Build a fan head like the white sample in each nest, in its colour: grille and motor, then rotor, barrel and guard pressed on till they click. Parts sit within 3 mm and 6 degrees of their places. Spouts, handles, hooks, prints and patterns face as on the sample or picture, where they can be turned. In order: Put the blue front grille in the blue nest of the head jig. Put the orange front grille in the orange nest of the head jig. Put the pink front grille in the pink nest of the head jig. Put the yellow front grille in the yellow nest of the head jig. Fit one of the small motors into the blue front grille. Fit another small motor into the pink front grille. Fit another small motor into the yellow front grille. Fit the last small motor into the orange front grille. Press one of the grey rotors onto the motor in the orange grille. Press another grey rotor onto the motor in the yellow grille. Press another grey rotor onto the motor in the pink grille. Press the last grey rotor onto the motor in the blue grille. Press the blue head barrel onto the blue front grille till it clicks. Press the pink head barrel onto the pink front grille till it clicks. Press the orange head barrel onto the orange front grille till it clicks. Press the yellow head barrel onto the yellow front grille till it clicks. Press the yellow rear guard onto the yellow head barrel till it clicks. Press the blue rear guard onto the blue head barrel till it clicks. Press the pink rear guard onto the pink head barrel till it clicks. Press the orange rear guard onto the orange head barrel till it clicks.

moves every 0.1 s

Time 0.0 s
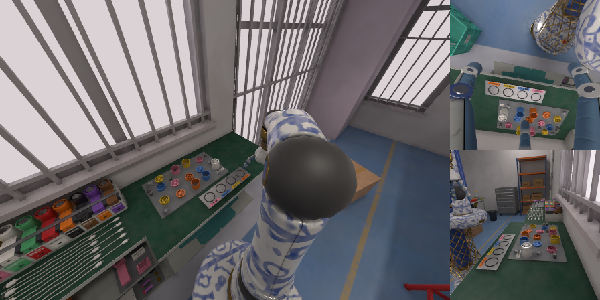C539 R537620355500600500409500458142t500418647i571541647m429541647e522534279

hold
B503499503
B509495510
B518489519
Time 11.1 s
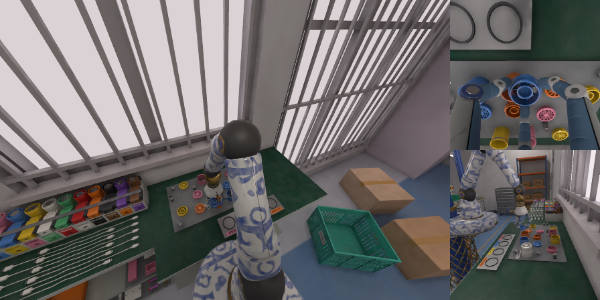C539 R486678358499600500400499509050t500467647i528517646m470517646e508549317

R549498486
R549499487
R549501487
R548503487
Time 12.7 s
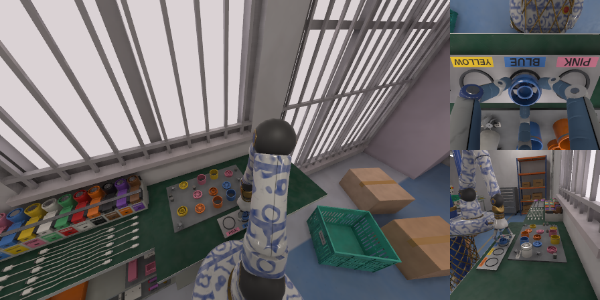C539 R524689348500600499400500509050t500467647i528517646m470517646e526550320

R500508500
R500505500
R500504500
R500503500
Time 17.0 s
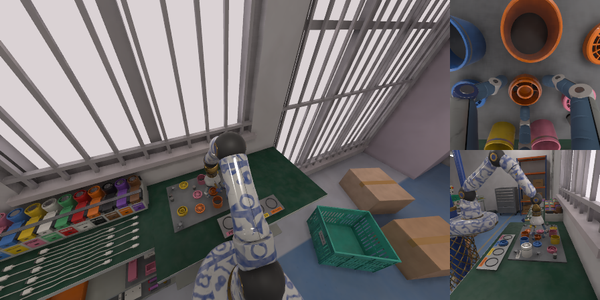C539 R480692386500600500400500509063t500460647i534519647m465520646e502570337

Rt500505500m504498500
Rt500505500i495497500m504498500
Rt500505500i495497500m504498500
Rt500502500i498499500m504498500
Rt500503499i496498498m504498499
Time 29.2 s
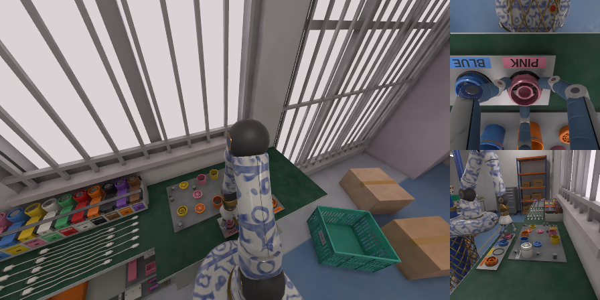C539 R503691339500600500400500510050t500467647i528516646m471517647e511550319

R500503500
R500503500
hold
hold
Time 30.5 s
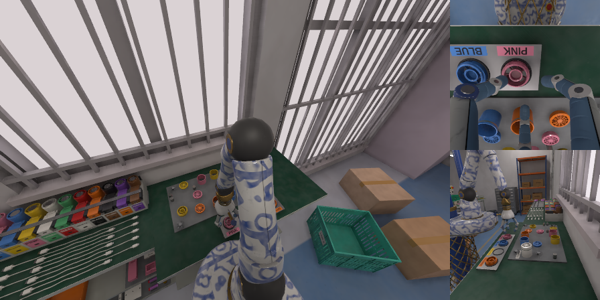C539 R496681341500600500400500510062t500460647i534519647m466519646e511545312

R453486512m498501501
R448494513e473506502
R446500513
R446503513
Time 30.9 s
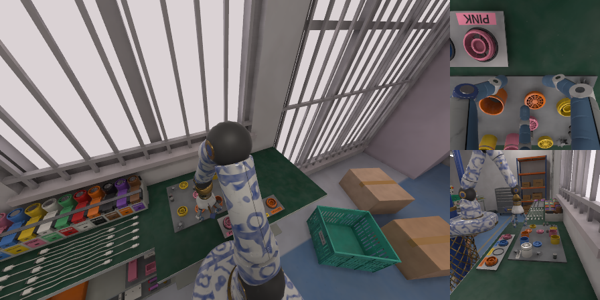C539 R473679346501600500400501510064t500459647i535520647m465520647e500547312

R447505514
R447506513
R447506513
R451505512
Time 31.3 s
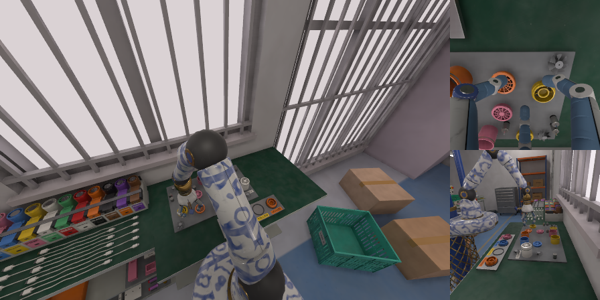C539 R450682352501600500400501510064t500459647i535520647m465520647e488555316

R459505511
R471506507
R483508504
R494506502
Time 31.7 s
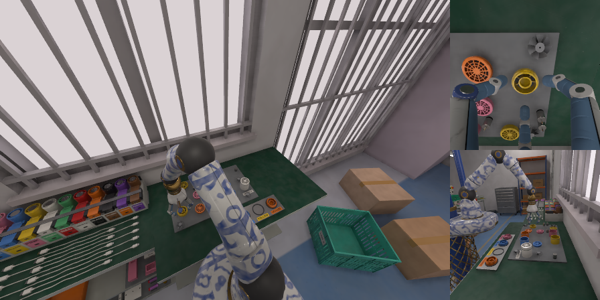C539 R439685354500600500400500510064t500459647i535520647m465520647e480561319

hold
hold
hold
R501506500
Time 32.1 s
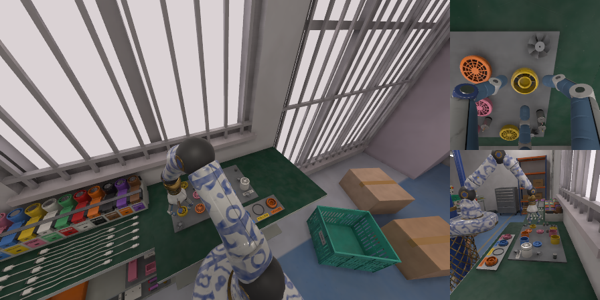C539 R439685355500600500400500510064t500459647i535520647m465520647e480562319

R501513500
R501515499
R500513499
R500510500
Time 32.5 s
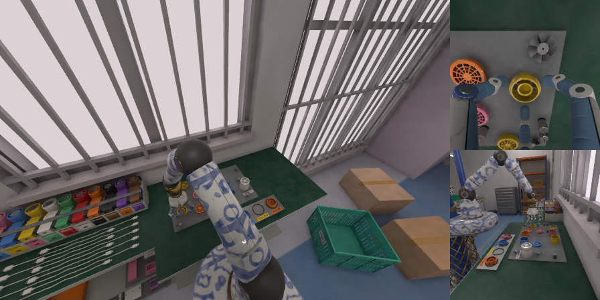C539 R440691354500600500400500510064t500459647i535520647m465520647e478565321

R500507501
hold
R501501499
hold
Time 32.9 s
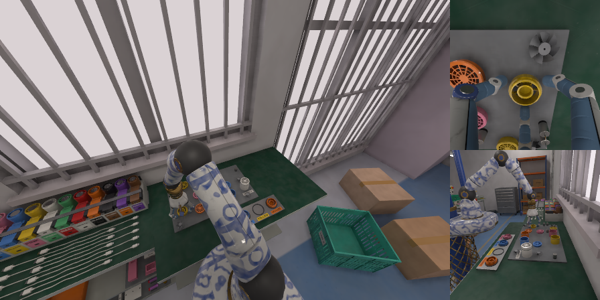C539 R440693354500600500400500510064t500459647i535520647m465520647e477566322

R500500500
Rt500503500i498499500m503499500
Rt500505500i496498500m505497500
Rt500505500
Rt500505500i496498500m505497500
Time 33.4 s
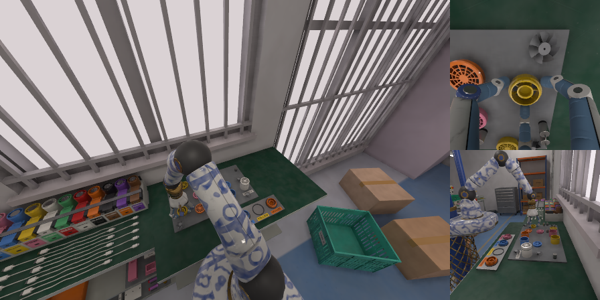C539 R440693354500600500400500510056t500464647i532518647m469518647e477566322

Rt500505500i496498500m505497500
Rt500505500i496497500m505497500
Rt500502499i498499499m503498499
Rt500505498i493496498m507496497
Rt500508497i489494496m511494495
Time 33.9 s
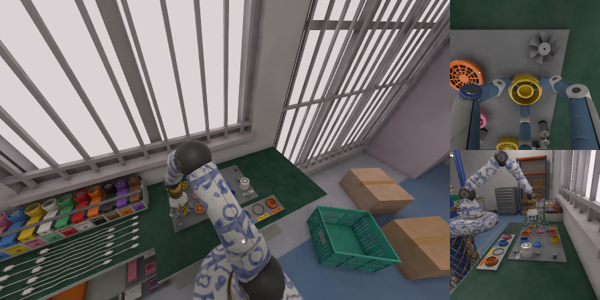C539 R440693354500600500400500510051t500467646i530517647m471516647e477566322

Rt500509497i488493496m512493495
R500499500m511494496
R502494500
R506488500
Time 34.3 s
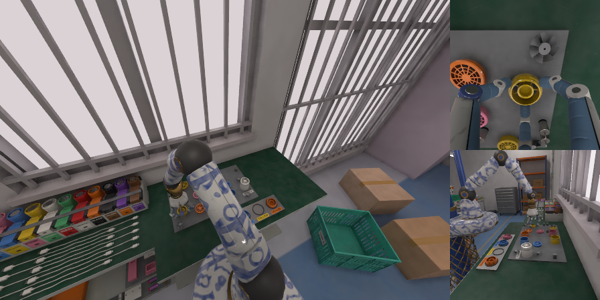C539 R440691354500600500400500510050t500467646i530517646m472516646e478565321

R516483500
R528480501
R539482502
R546485502
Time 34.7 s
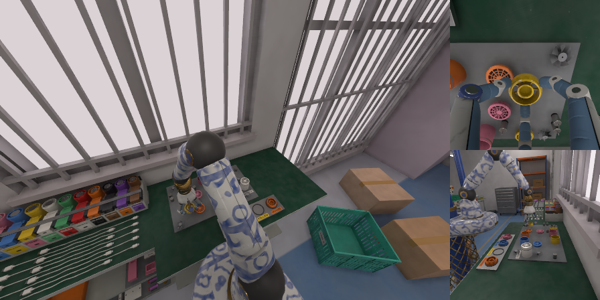C539 R453683355499600500400499510050t500467646i530517646m472516646e487558319

R550489501
R551491501
R551493502
R551495502
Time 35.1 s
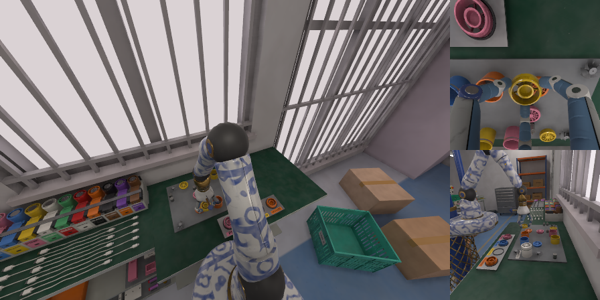C539 R476680356499600500400499510050t500467646i530517646m472516646e500551317

R552496501
R551496501
R551496501
R552496502
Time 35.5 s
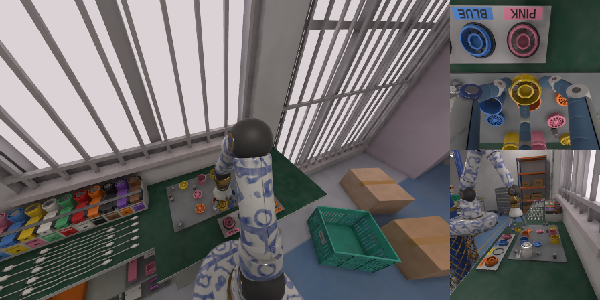C539 R498678356499600500400499510050t500467646i530517646m472516646e512547316

R552497502i488495496m510493497
R552498501
R551499502
R551500501
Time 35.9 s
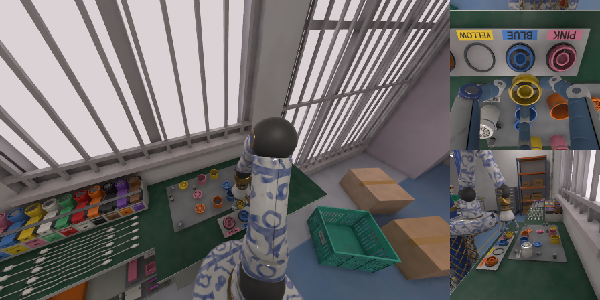C539 R517678357499600500400499510050t500467646i529517646m471516646e524546314

R551503501
R550506501i489494497m512494496
R545511502
R537515501
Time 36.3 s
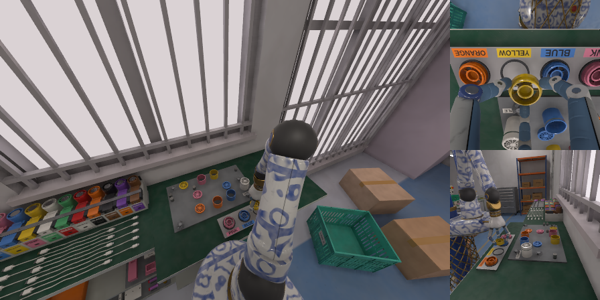C539 R540681358499600500400499510050t500467646i529517646m471516646e535548316

R522516500
R510514500
R503508500
R501503500
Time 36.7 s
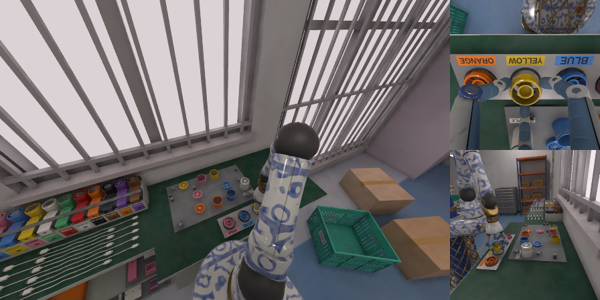C539 R545686357500600500400500510050t500467646i529517646m471516646e539552319

hold
hold
R499505501
R498510501
R499511501
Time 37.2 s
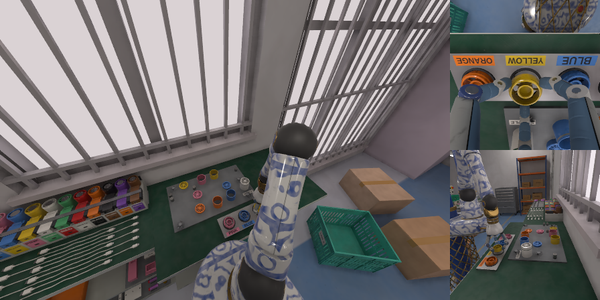C539 R544688358500600500400500510050t500467646i529517646m471516646e539554321

R500508500
R500505500
R500504500
R500504500t500508498i489493496m512495496
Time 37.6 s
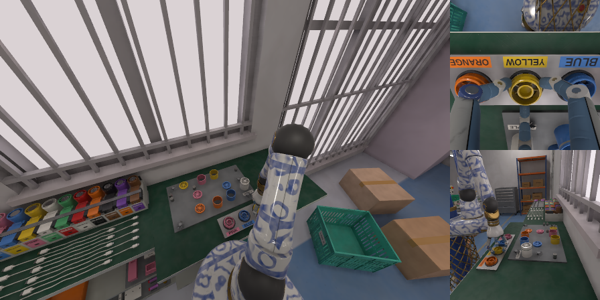C539 R544691358500600500400500510050t500467646i529517646m471516646e540555324

R500503500
hold
hold
Rt500504499i494497499m506498499
R500500500t500501500i499500500m500500501
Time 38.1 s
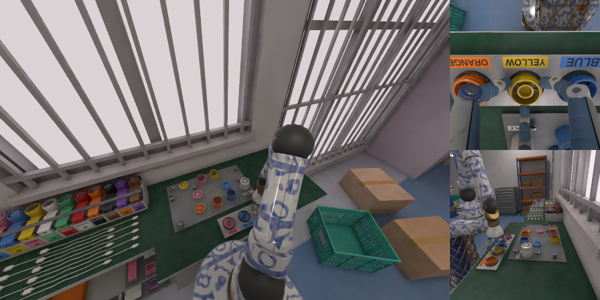C539 R544692358500600500400500510050t500467646i530517646m472516646e540556324

R500499500t500499500i501501500m499501500
R500499500t500498500i501501500m498501500
R500495500t500498500i502501500
R500490500t500497500i502501500m498501500
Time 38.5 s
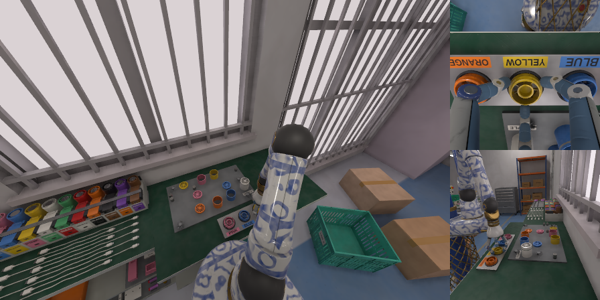C539 R544691358500600500400500510055t500465646i531518646m470517646e540555323

R500486499m497501500
R500485500t500497500m497502500e494491490
R500490500
hold
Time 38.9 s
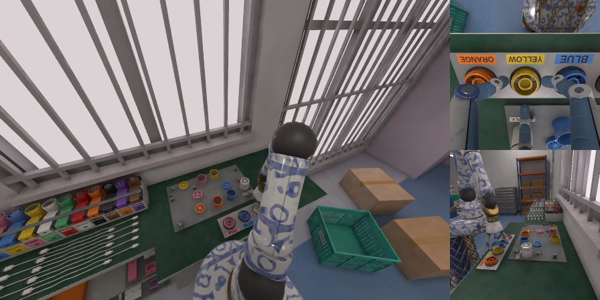C539 R544685358500600500400500510060t500462647i533519646m467519646e538552319

hold
hold
R497495501t500505500i496497500m505497500
R492490503t500511500i491495500m509495500
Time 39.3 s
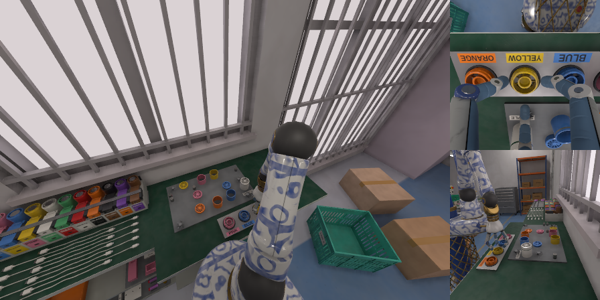C539 R543684358500600500400500510056t500464647i531518646m468518646e537551319

R480489507t500512500i490494500m510494500
R468490512t500511500i490495500m510495500
R459493515t500503499i496498499m504498499
R454497517t500501500i499500500m501500500
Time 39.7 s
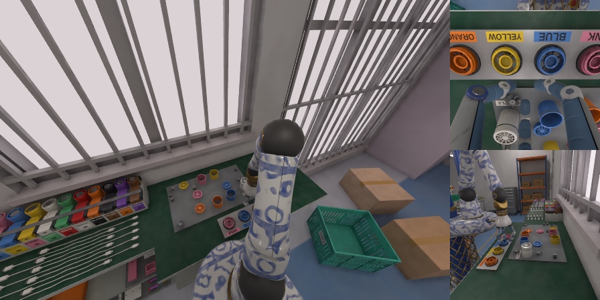C539 R529680363500600500400500510034t500475646i522513646m478513646e530550319

R452499518t500501500i499500500m501499500
R451499519t500505499i495497499m505497499
R451499518t500501500i499499500m501499500
R451500518t500501500i499499500m501499500
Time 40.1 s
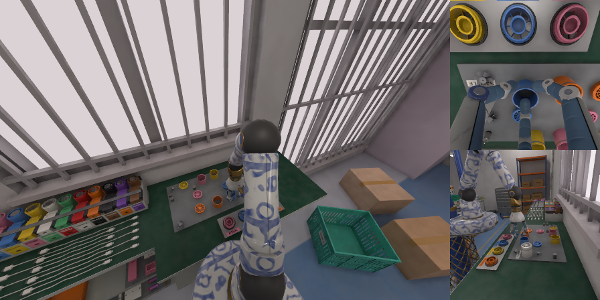C539 R508680371500600500400500510029t500477646i520512646m480512646e519552323

R451500518t500504499i496497498m505497498
R451500518t500501500i499500500m501500500
R451500518t500503499i495497499m505497499
R451500518t500497501i502501502m497502502
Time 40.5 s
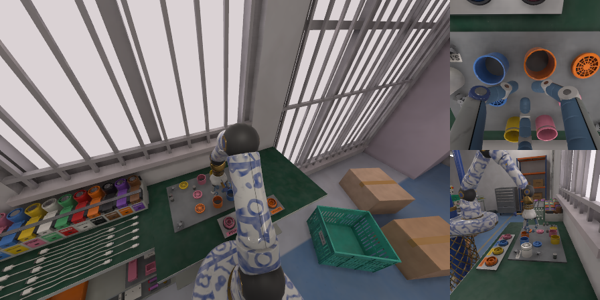C539 R487680379500600499400500510024t500479645i517510645m483510645e508557328

R451500518
R452500517
R452500518i502501500
R453500518
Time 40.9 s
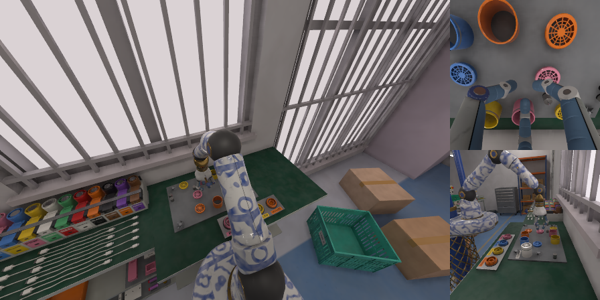C539 R465680387500600499400500510030t500476646i520511647m480512647e497565332

R456500516
R462501514
R473504510
R484506506
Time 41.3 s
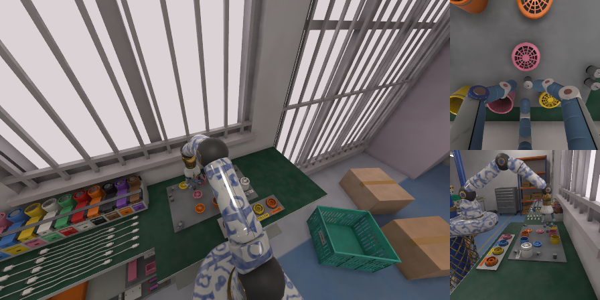C539 R451681392500600499400500510030t500476646i520512646m480512647e489574335

R493504502
R498501501
hold
hold
R500507500
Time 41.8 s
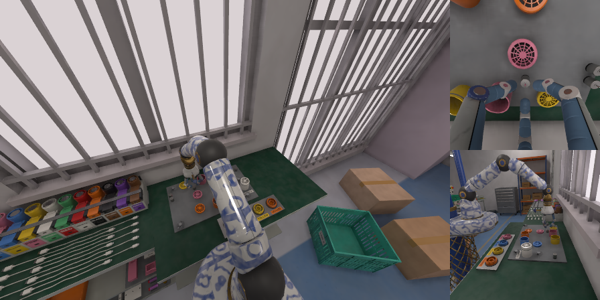C539 R450682392500600500400500510030t500476646i520512646m480512647e488575336

R499514501
R499516501
R500513500
R501510500
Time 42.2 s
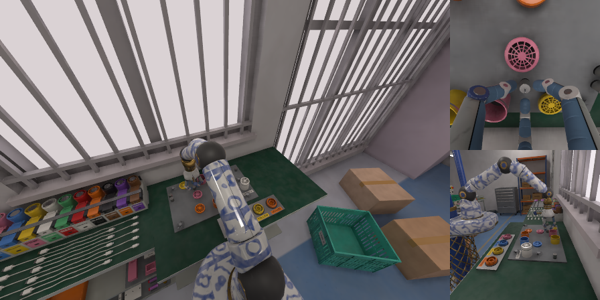C539 R450688393500600500400500510030t500476646i520512646m480512647e487579337

R500507500
hold
hold
hold
Rt500505500i496498500m505497500
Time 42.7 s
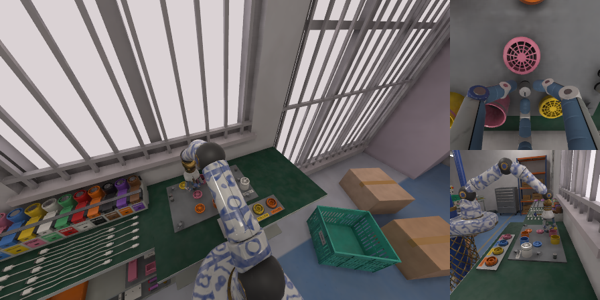C539 R450690393500600500400500510030t500476646i520512646m480512647e486580338

hold
Ri496498500
Rt500505500i496498500m505497499
Ri496498500m505497499
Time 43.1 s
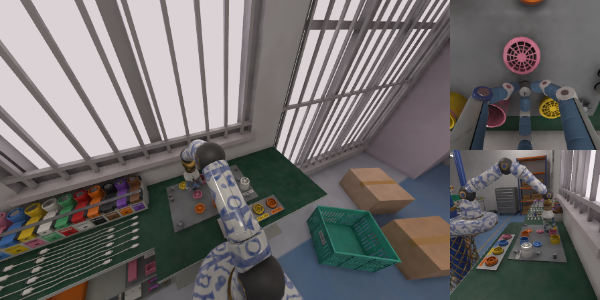C539 R450690393500600500400500510020t500482646i516509646m485509647e486580338

Rt500505500i496498500m505497500
Rt500501499i499499499m501499499
Rt500504498i495497497m505497497
Rt500507496i491494494m509494494
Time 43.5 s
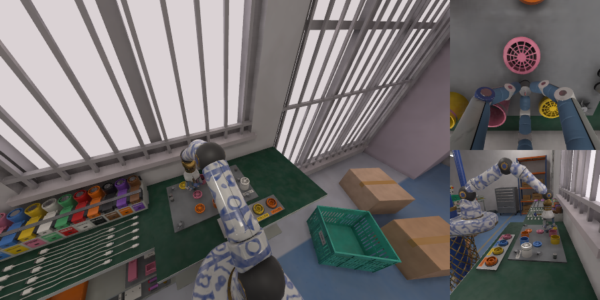C539 R450690393500600500400500510016t500484647i515509646m486508647e486580338

Rt500509496i489494494m511494494
R501497500
R502491499
R507483495
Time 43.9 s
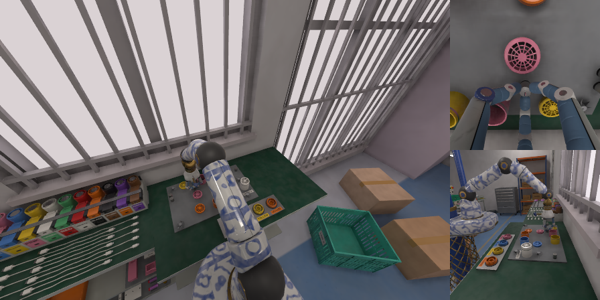C539 R450688392500600500400500510015t500485646i514508646m487508646e487579337

R516476490
R527475484
R537479479
R543485475
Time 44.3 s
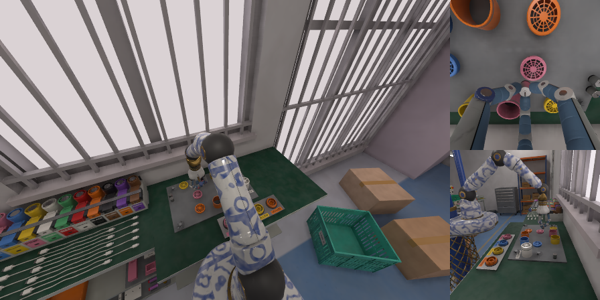C539 R461679386500600501400500510015t500485646i514508646m487508646e494566332

R545491473
R546495472
R546497472
R546499472
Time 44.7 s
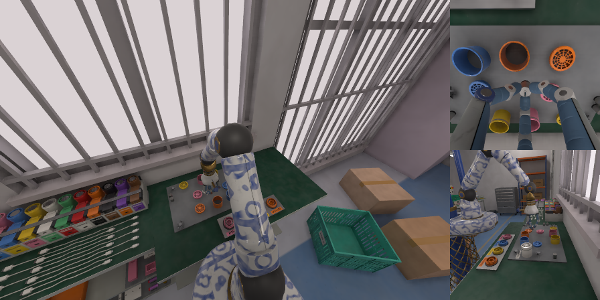C539 R480676374499600501400499510015t500485646i514508646m487508646e505555324

R546501473
R546501473
R546501472
R545502472
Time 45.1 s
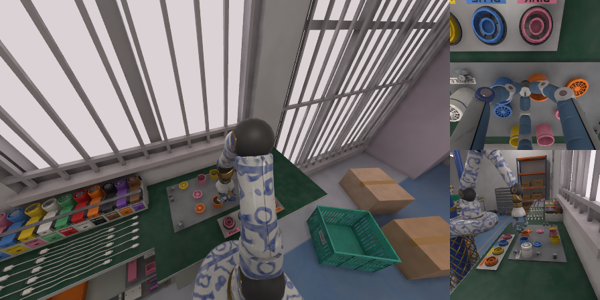C539 R500677362499600501400499510015t500485646i514508646m487508646e515548317

R546502473
R543503475
R539506477
R530508481
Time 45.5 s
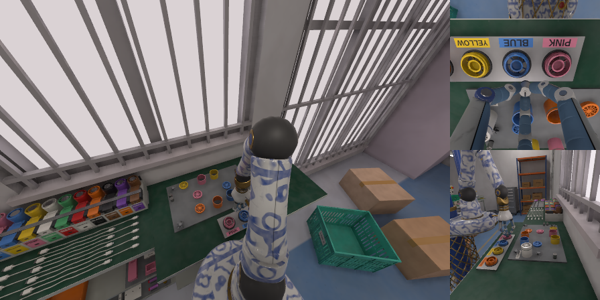C539 R519679352499600500400499510015t500485646i514508646m487508646e524545312

R519510489
R509508494
R503504498
hold
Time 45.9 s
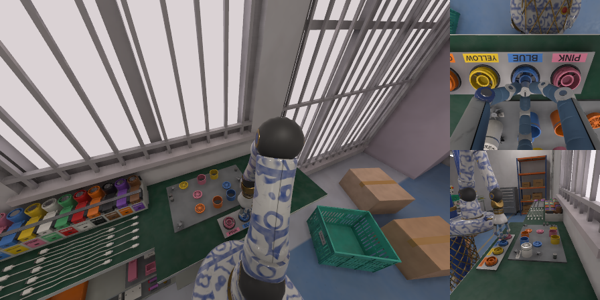C539 R524682348500600500400500510015t500485646i514508646m487508646e526546313

hold
hold
R500504501
R499508501
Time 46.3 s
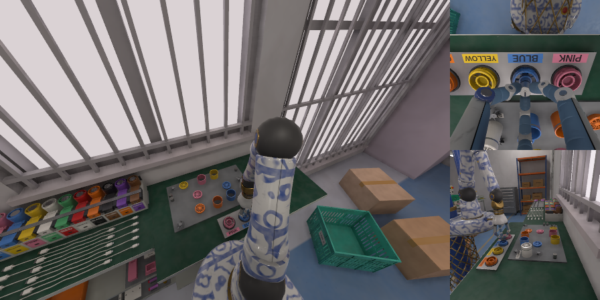C539 R524683348500600500400500510015t500485646i514508646m487508646e526546314

R499509500
R500509500
R500507500
R500506500
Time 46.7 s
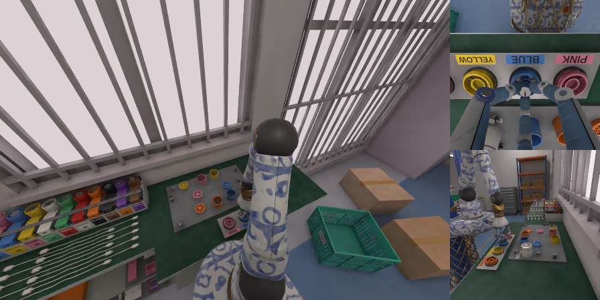C539 R524686348500600500400500510014t500485646i514508646m487508646e526549318

R500505500
R500505500
R500504500
Ri491495496m510494495
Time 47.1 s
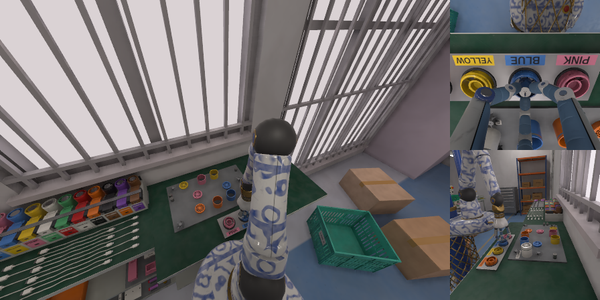C539 R524688348500600500400500510014t500485646i514508646m487508646e526549319

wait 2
R500501500t500504498i495497498m505497497
R500499500t500499500i499500500m501500500
Ri501500500m499500500
R500498500t500499500i501501500m499501500
R500494499t500499500
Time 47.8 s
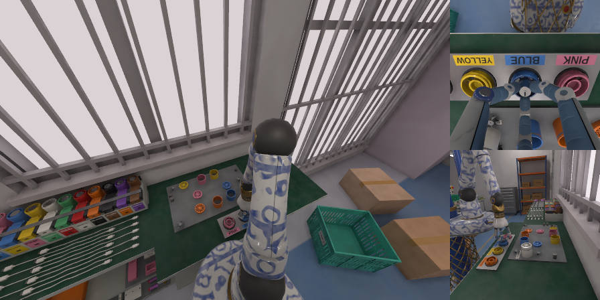C539 R524687348500600500400500510018t500483646i515509646m486508646e526549319

R500490499
R500493499
Rt500499500m498501500
Ri501500500
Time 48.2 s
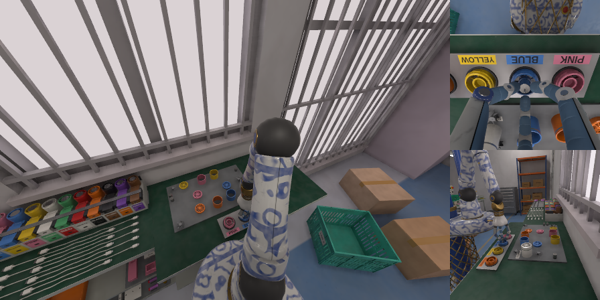C539 R524685348500600500400500510019t500482646i515509646m485509646e526547316

Rt500499500
Rt500502500i499499500m501499500
Rt500504500i497498500m503498500
Rt500504500
Rt500501500i499500500m500499500
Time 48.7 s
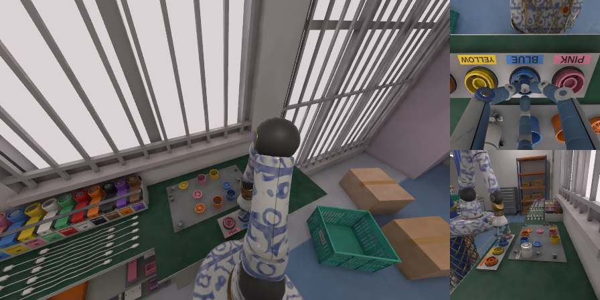C539 R524685348500600500400500510015t500485646i514508646m486508646e526548316

Rt500504498i495497498m505497498
Rt500501500i499499500m501499500
Rt500502499i498499499m502499499
Rt500504499i496497498m505498498
